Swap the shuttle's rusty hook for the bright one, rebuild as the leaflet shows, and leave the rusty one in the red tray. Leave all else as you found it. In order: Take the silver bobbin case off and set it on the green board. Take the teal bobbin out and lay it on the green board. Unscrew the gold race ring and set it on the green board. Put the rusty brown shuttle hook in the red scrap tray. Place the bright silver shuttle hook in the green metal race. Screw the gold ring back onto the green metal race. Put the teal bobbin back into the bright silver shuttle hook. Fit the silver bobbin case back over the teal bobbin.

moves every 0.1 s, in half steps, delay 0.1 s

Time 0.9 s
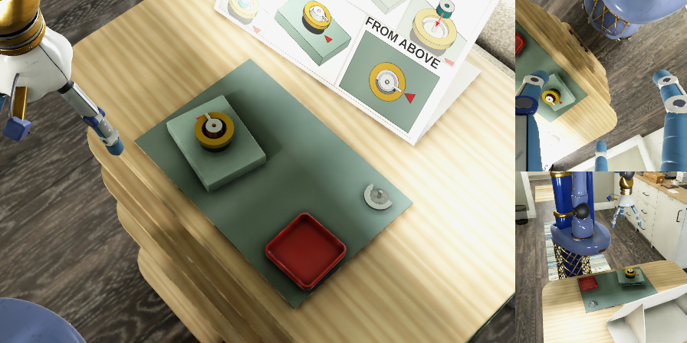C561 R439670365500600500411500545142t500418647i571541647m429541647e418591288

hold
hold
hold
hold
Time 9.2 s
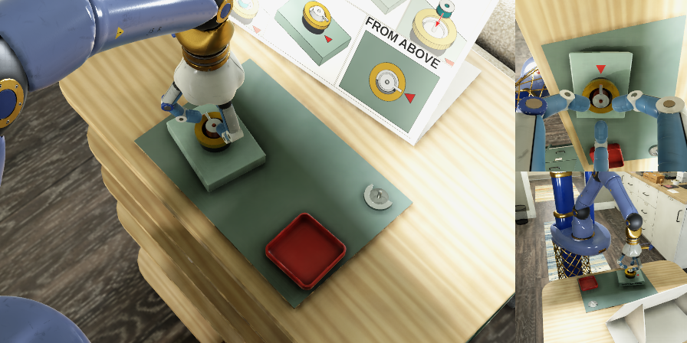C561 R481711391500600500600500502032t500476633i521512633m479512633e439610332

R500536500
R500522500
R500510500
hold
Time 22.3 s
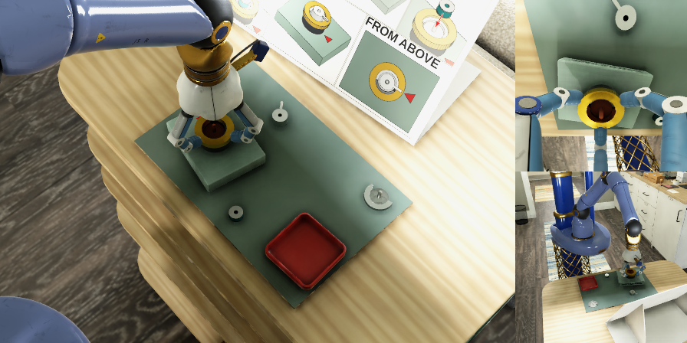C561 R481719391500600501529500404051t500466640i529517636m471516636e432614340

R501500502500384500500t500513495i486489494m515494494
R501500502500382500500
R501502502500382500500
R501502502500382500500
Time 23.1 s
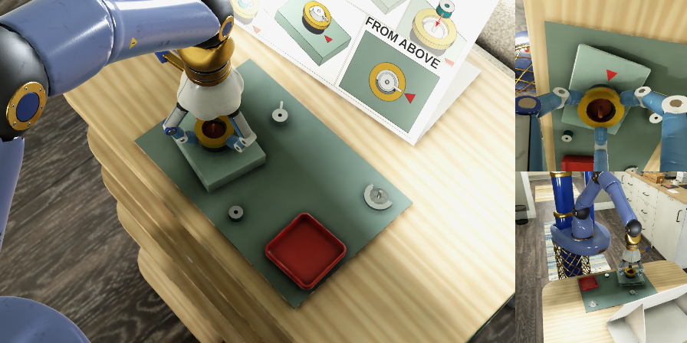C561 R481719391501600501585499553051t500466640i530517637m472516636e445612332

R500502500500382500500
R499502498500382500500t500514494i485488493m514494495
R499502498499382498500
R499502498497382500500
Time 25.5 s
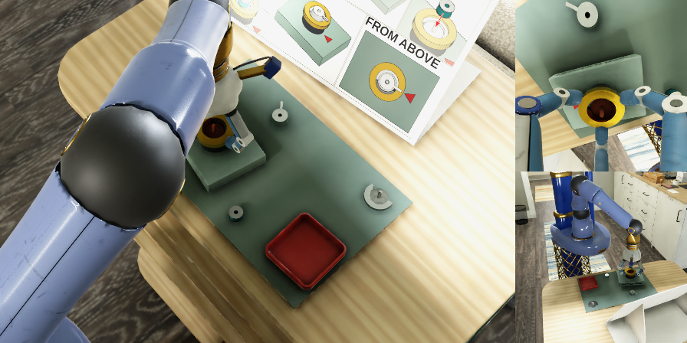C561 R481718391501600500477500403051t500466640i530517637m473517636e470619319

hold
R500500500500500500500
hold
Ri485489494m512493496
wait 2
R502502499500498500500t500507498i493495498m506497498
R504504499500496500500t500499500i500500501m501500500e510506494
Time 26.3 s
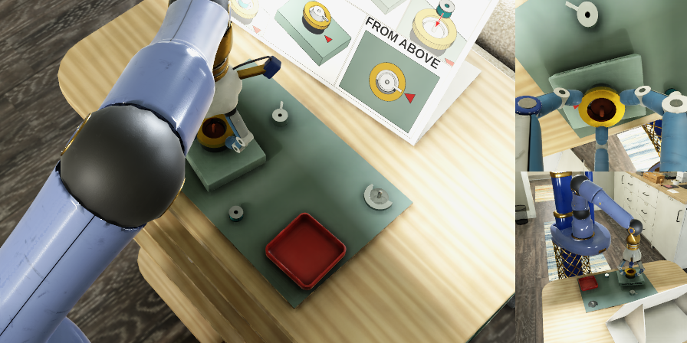C561 R481718391501600500478500403051t500466640i531517637m473517637e470620319

R504504499501500502500t500499501i501500501m500501501e515510492
R504504499501508502500t500499501i501500502m499501502e510508494
R502502499500526500500t500498503i502500503m499501503e502502499
R500500500500550500500t500497504i503501505m499501505
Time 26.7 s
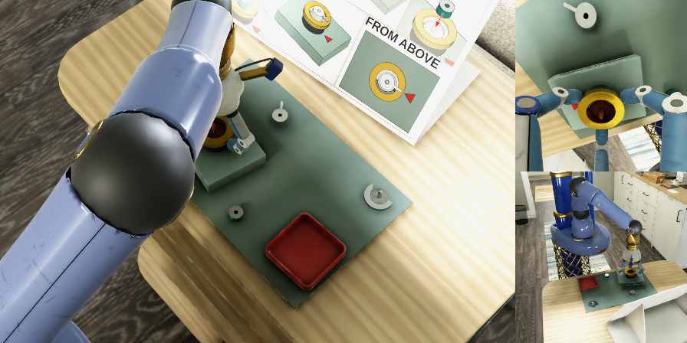C561 R481719391500600500470500404057t500463641i532517639m470519639e472621318

R500500500502578499500i502501503
R500500500500602500500m500500504
R500500500500614500500m500500501
R500500500500620500500
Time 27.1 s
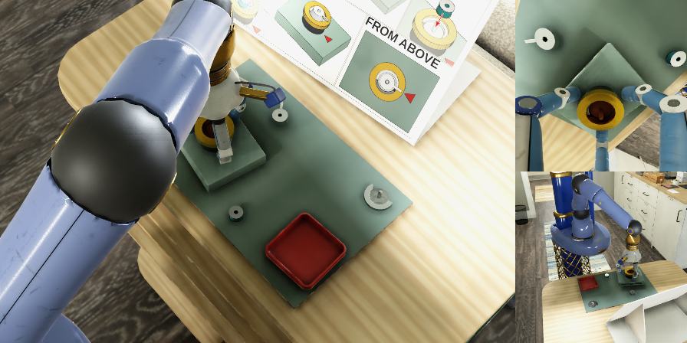C561 R481719391500600500416500445061t500461645i534518643m469520644e467618321

R500498500500620500500
R500498500500620500500t500499500
R500500500500620500500
R500500500500622500500
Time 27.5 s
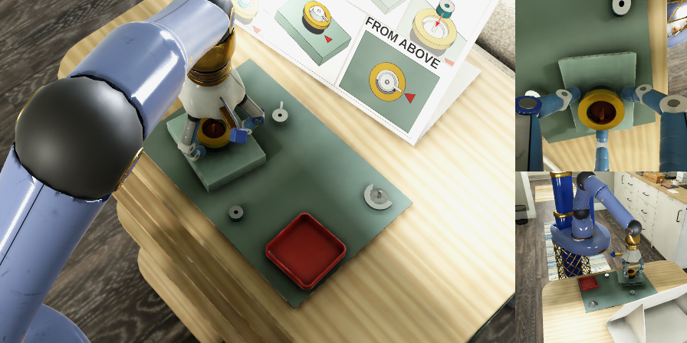C561 R481719391500600500402500518061t500461645i534518642m469520643e462615323

R500500500500620500500t500500499i500501500m498500499
R500498500500618500500
R498498501500622500500t500500498m497500499
R498500501500620500500t500499499i501501500
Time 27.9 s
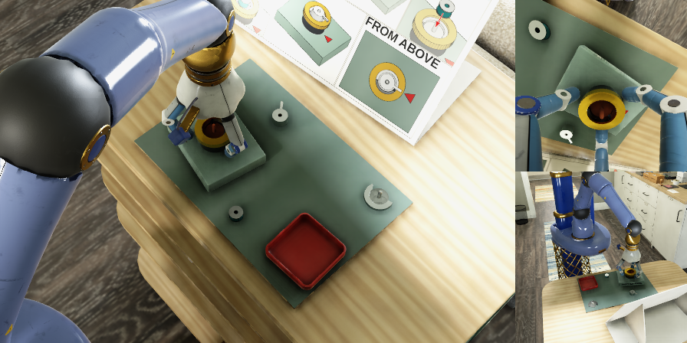C561 R481719391500600501452500588062t500460644i534519642m467520642e456613326

R500500500500622500500t500499499
R500500500500620500500
R500500500500620500500
R500500500500620500500
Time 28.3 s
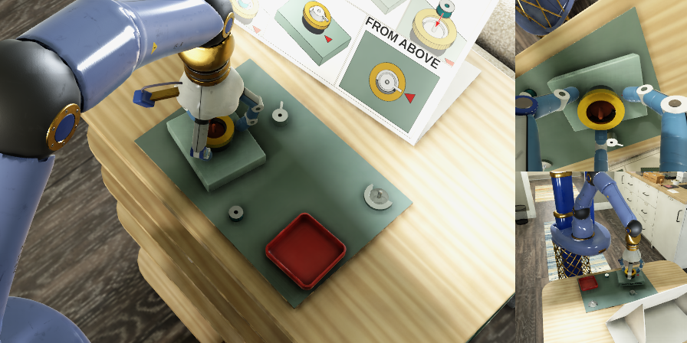C561 R481719391500600500537499593064t500459643i535520642m466520642e450612330

R500498500500622500500
R500498500500620500500
R502500499500618500500
R502500499500620500500
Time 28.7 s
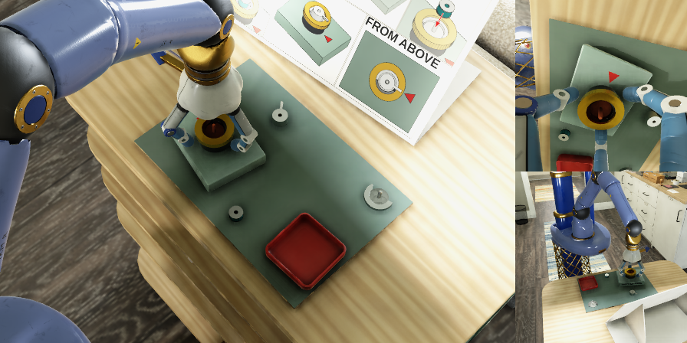C561 R481719391500600500595500530064t500459643i535520642m466520642e444612333

R500500500500620500500
R498500501500620500500
R500500500500620500500
R499500498500620500500
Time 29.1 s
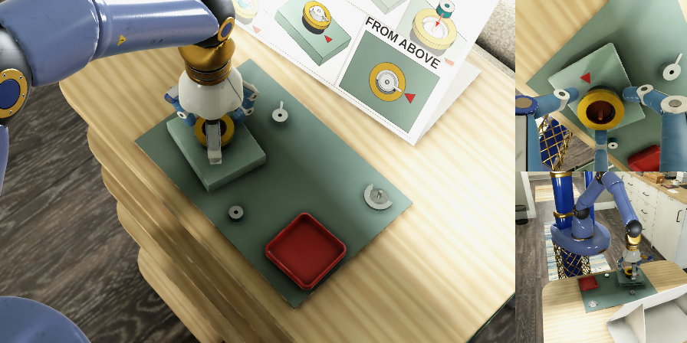C561 R481719391500600500584500445064t500459643i535520642m466520642e438613337

R499500498499620498500
R500500500499618498500
R500500500500622500500
R500500500500620500500
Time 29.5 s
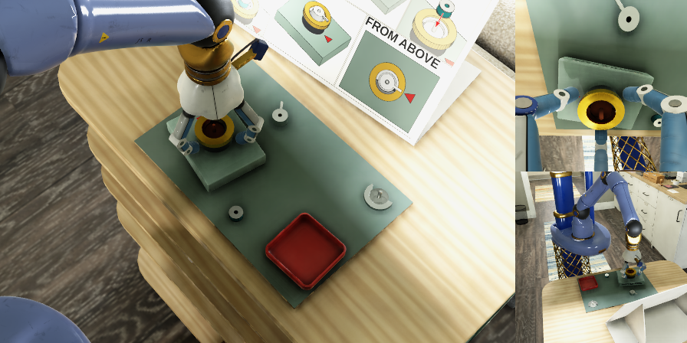C561 R481719391500600500511500401064t500459643i535520642m466520642e432615340

R500498500500608500500
R500500500499586498500
R500500500500554500500
R500500500500524500500
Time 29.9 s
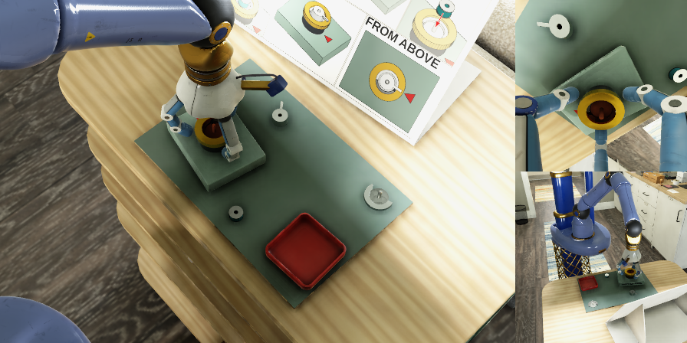C561 R481719391500600500444500417064t500459643i535520642m466520642e427617344

hold
hold
Rt500501499i500500499m500500499
R502500499500496500500t500505495i496498494m504498494
R500498500500492500500t500506493
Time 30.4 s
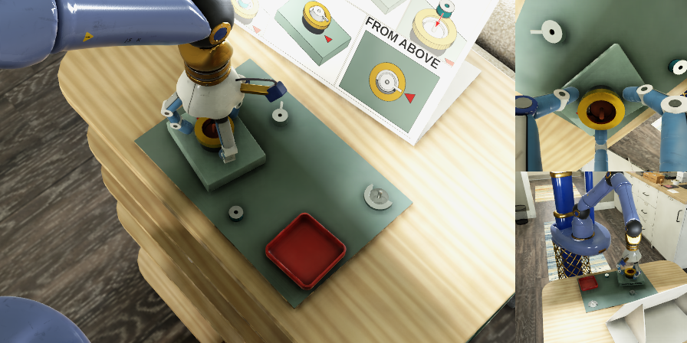C561 R481719391500600500439500421064t500460643i535520642m466520642e426617344

R500498500500492500500i496498494m504498494
Ri496498495m499500500
R500500500500498500500t500498503i498499498m499500501
R500500500500496500500t500500504i496498500m505497499
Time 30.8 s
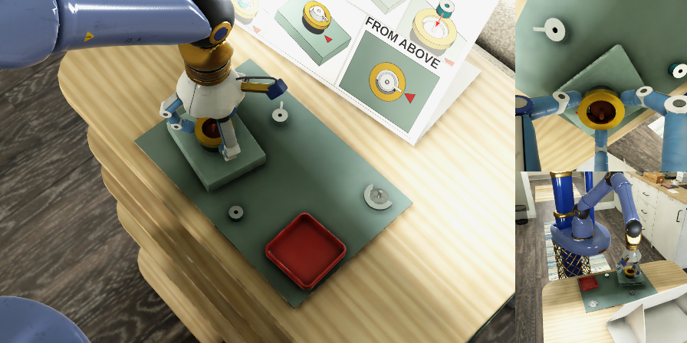C561 R481719391500600500443500418056t500464636i530518635m468518637e427617344

R500498500500490500500t500505502i493496499m510494496
R500498500500482500500t500508499i489493497m513493494
R500500500500458500500
R500500500500434500500
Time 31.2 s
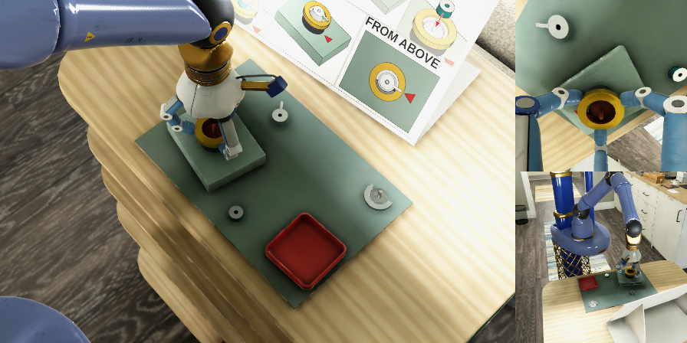C561 R481719391500600500452500412053t500465640i529517636m470516636e428617343

R500498500500410500500m511495496
R500498500500392500500
R500498500500384500500
R500498500500382500500m510495496
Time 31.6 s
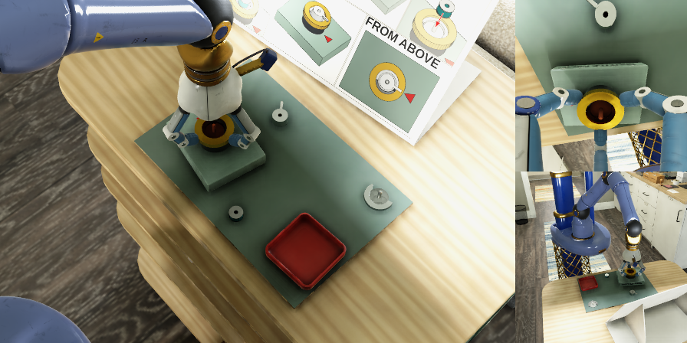C561 R481719391501600500508500400052t500465640i529517636m471516636e431615341

R500498500500382500500
R500498500498382501500
R500500500498382501500
R500500500500382500500
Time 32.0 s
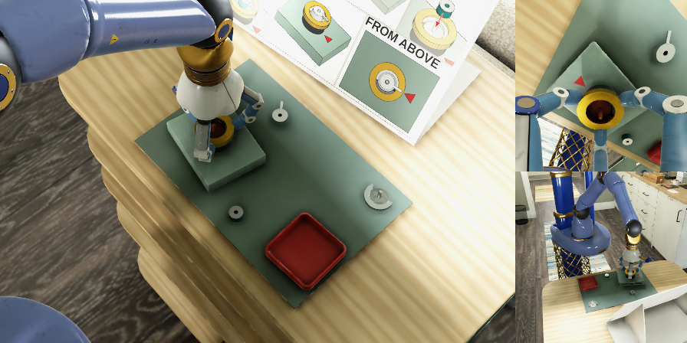C561 R481719391501600500587499450052t500465640i529517636m471516636e438613337

R500498500500382500500
R499498498500382500500
R499500498498382501500
R499500498498382501500
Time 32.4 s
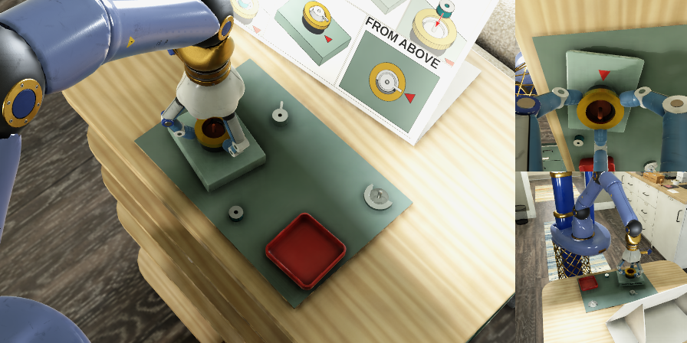C561 R481719391501600501597499524052t500465640i529517636m471516636e442612334

R499500498500382500500
R499498498500382500500
R499500498500382500500
R499500498500382500500
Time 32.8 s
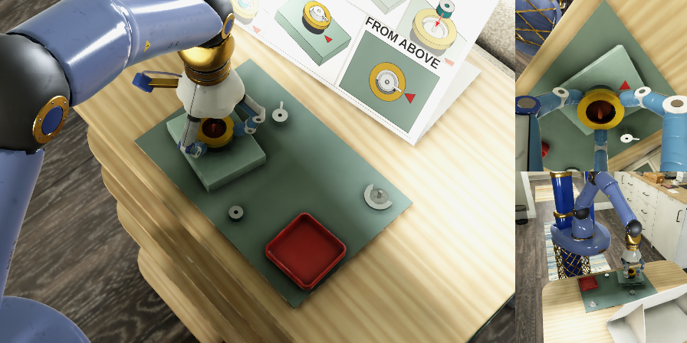C561 R481719391500600501545499589052t500465640i529517636m471516636e448612331

R500500497500382500500
R502500499499384498500
R502500499499382498500
R502500499500380500500
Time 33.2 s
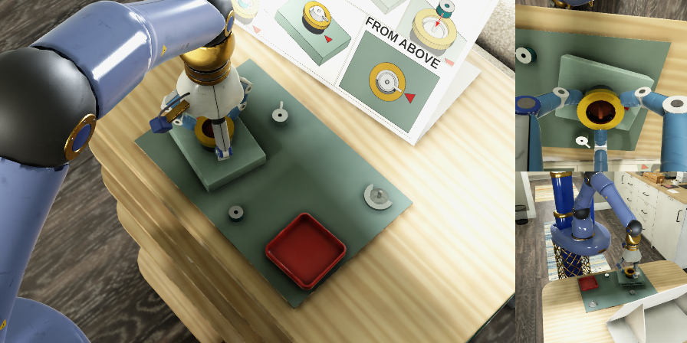C561 R481719391501600500452500588052t500465640i529517636m471516636e455613327

R502500499500382500500
R502500499500382500500
R502500499500382500500
R502500499500380500500
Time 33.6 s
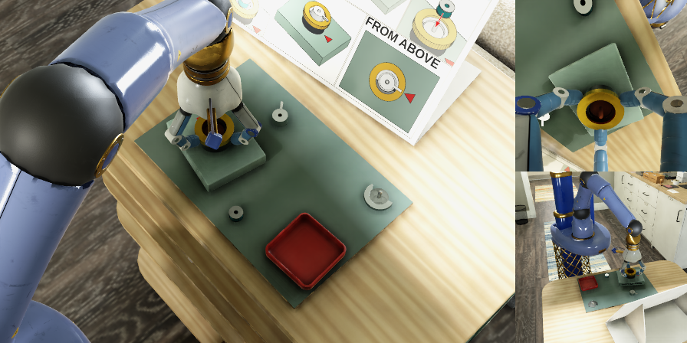C561 R481719391501600500405501531052t500465640i529517636m470516636e459614325

R500500500500382500500
R500500500500382500500
R500500500500382500500
R500500500500386500500
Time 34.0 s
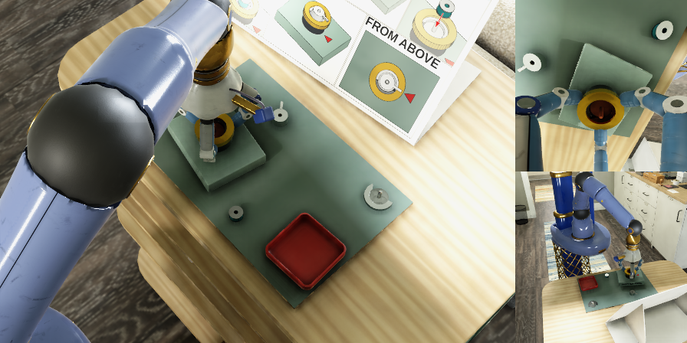C561 R481719391501600500421501439052t500465640i529517636m470516636e466617321

R501500502500402500500
R501500502500426503500
R500500500498458501500
R500500500500484500500t500507498i489494496m510496497
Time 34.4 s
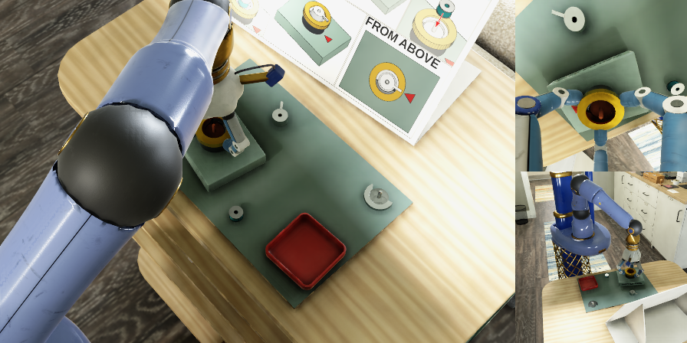C561 R481719391501600500469500405052t500465640i529517636m471516636e470620319

hold
hold
R500500500500496500500t500506498i492495497m508497498e512508495
R500500500500494500500t500502500i497498499m503499499e517512493
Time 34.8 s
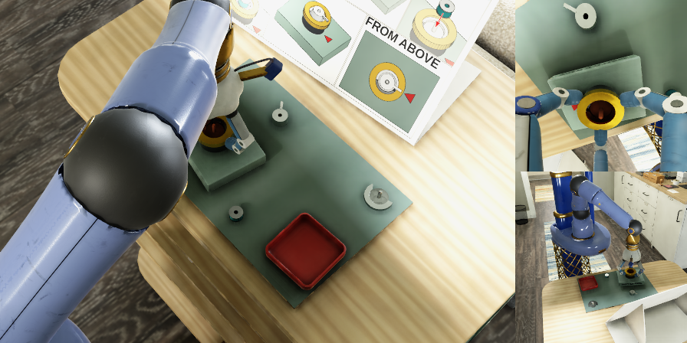C561 R481719391501600500476500403052t500465640i529517636m470517636e471620319

R500500500500500500500t500499501i500500501m500500501e513510497
R500500500500514500500i501500502m499500502e507506499
R500500500501536502500t500498502i502501503m499501503
R500502500501560502500t500497504i502501504m498501504
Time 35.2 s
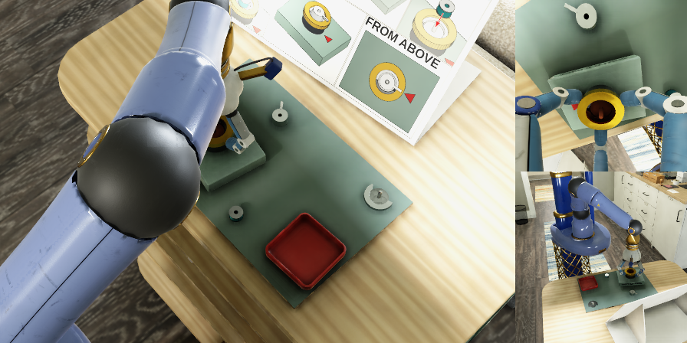C561 R481719391501600500472501404056t500464641i531518637m469517638e473621317

R500500500500588500500t500496504i502502504m497501504
R500500500500610500500m498501504e465478520
R498498501500618500500t500498500i502501502m498501502
R500498500500620500500t500500498
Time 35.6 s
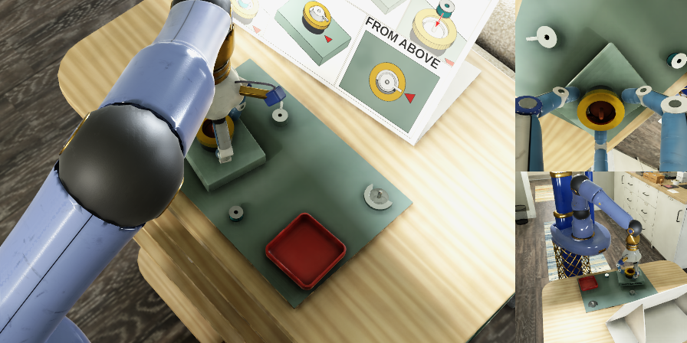C561 R481719391500600501418501443063t500460645i533520642m466519643e467617321

R502500499500620500500t500500498
R500500500500620500500i501500500m500501499
R498500501500620500500
R500498500500620500500
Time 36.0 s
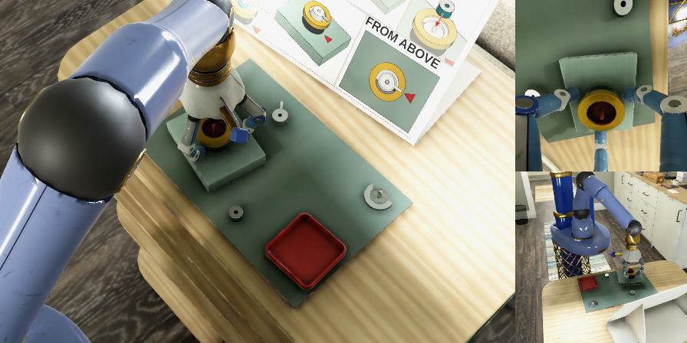C561 R481719391500600501404500527064t500460643i534520642m465520643e460614324

R502498499500622500500
R500500500500620500500
R500500500500620500500
R500500500500620500500
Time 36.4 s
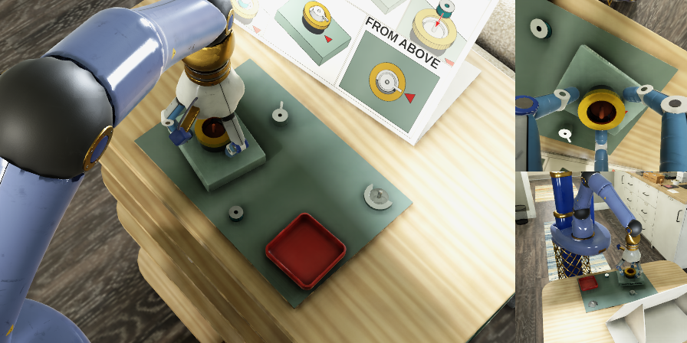C561 R481719391501600500450500587064t500460643i535520642m465520642e455613326

R500498500500620500500
R500498500500620500500
R500500500500620500500
R500500500500620500500
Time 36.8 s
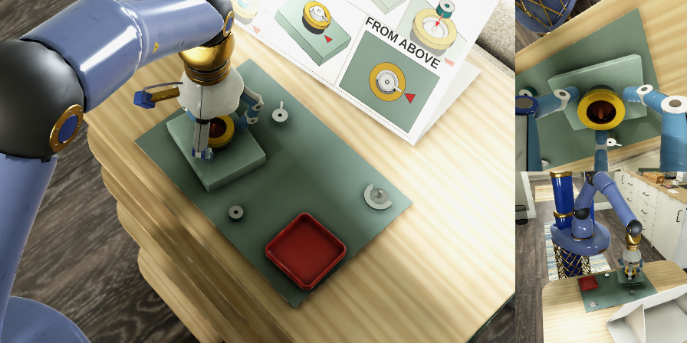C561 R481719391500600500545500589064t500460643i535520642m465520642e448612331

R500500500500622500500
R500500500500622500500
R500500500502620499500
R500498500502620499500
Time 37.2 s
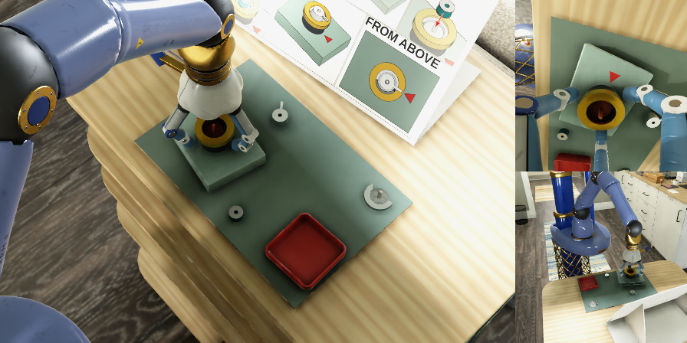C561 R481719391500600500595500532065t500460643i535520642m465520642e444612333

R500498500500622500500
R500500500500620500500
R500500500500618500500
R499500498500620500500
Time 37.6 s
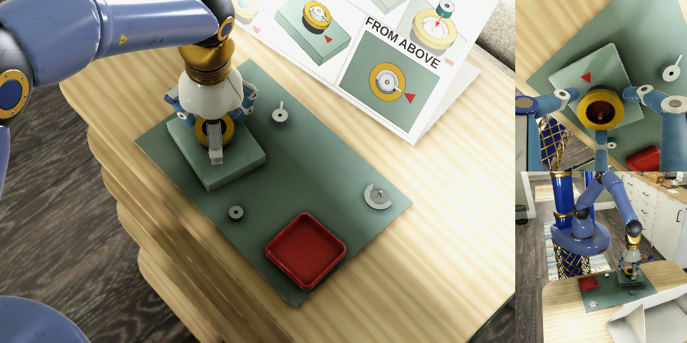C561 R481719391500600500579500439065t500460643i535520642m465520642e437613338

R499500498500622500500
R500500500500620500500
R500500500500620500500
R500500500499616498500
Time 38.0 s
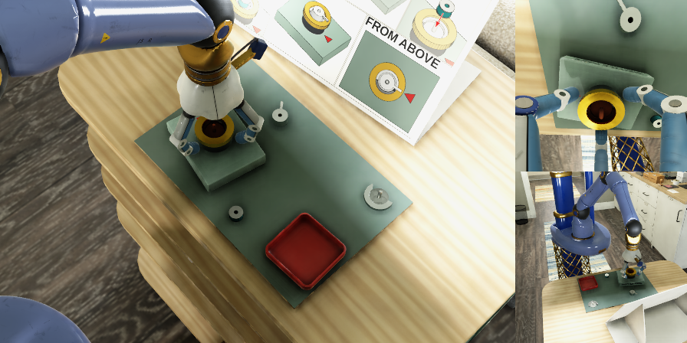C561 R481719391500600501502501400065t500460643i535520642m465520642e431615341

R500500500499598498500
R500500500500576500500
R502500499500542500500
R500500500500514500500
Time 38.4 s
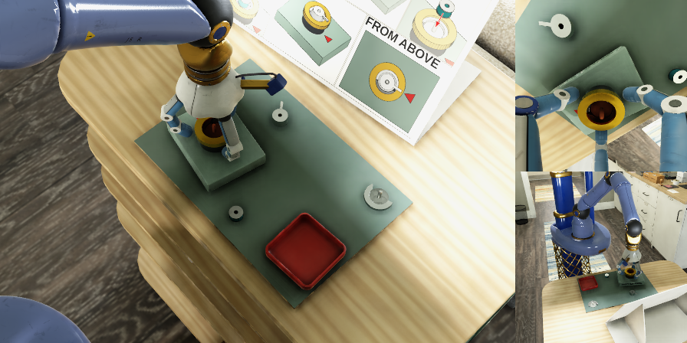C561 R481719391501600500441501419065t500460643i535520642m465520642e427617344

hold
R500500500
Rt500502498i498499497m502498497
R499498498500494500500t500504494i496498494m504497494
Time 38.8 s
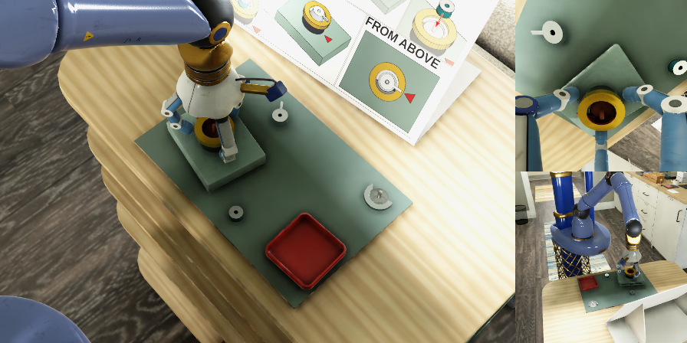C561 R481719391501600500439501421064t500460643i534520642m466520642e427617344

R499498498500490500500t500504494i496498494
Rt500504494i496498494m504498494
R500500500500496500500i496497495m504498495
Rt500502501i498498500m502499500
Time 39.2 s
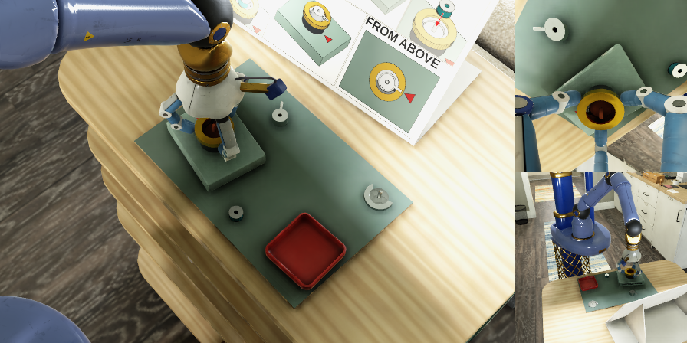C561 R481719391501600500443501418055t500464636i530518635m470517635e427617344

R500498500500498500500t500503503i493496499m506496499
R500498500500492500500t500508502i489493498m511494498
R500500500500480500500t500509500i487492496m513493496
R501500502500458500500t500509498
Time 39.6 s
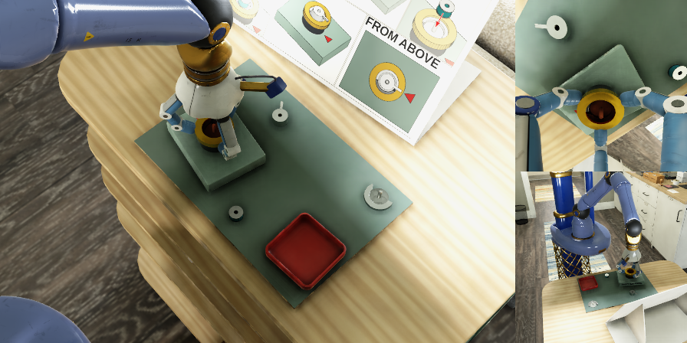C561 R481719391501600500449501414052t500465640i529517636m471516636e427616343

R501500502500434500500
R502500499500410500500i488492495
R500500500498390501500
R500500500498384501500
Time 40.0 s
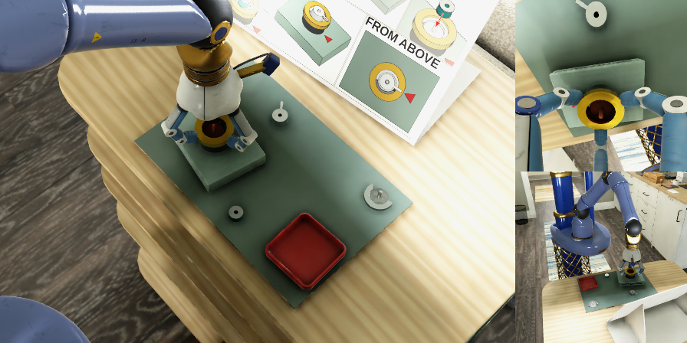C561 R481719391500600500509500400052t500465640i529517636m471516636e432615341

R500500500500382500500
R500500500500380500500
R500500500500382500500
R500500500500384500500
